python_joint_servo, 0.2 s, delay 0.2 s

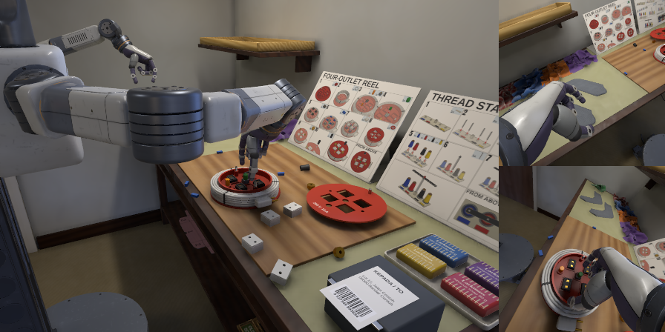R joints 99 70 -103 97 128 -70 -53, 475 -300 890, -19 4 -98, 25 97 0, 47, tips 15 2 124, 15 84 119, 6 44 74, -10 40 66, -21 39 60. L joints 68 96 -48 116 114 -68 16, 422 360 1030, -10 -36 -93, -97 23 2, 27, tips 15 -14 124, 21 -77 125, 6 -34 76, -9 -32 67, -20 -34 61. Torso joints 588. Base. Camera 69 -959 1225, 49 78 -39, 85 -53 0
right.servo_j([1.726, 1.219, -1.795, 1.688, 2.242, -1.221, -0.929])
right.gripper.move(0.047)
right.move_thumb(0.015, 0.002, 0.124)
right.move_index(0.015, 0.084, 0.119)
right.move_middle(0.006, 0.044, 0.074)
right.move_ring(-0.010, 0.040, 0.066)
right.move_little(-0.021, 0.039, 0.060)
left.servo_j([1.186, 1.681, -0.833, 2.024, 1.991, -1.181, 0.279])
left.gripper.move(0.027)
left.move_thumb(0.015, -0.014, 0.124)
left.move_index(0.021, -0.077, 0.125)
left.move_middle(0.006, -0.034, 0.076)
left.move_ring(-0.009, -0.032, 0.067)
left.move_little(-0.020, -0.034, 0.061)
torso.move(0.588)
base.move(0.000, 0.000, 0.000)

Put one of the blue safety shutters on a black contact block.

right.servo_j([1.755, 1.246, -1.818, 1.758, 2.091, -1.020, -0.609])
right.gripper.move(0.023)
right.move_thumb(0.017, 0.022, 0.106)
right.move_index(0.017, 0.073, 0.107)
left.move_middle(0.006, -0.034, 0.077)
left.move_little(-0.019, -0.034, 0.062)
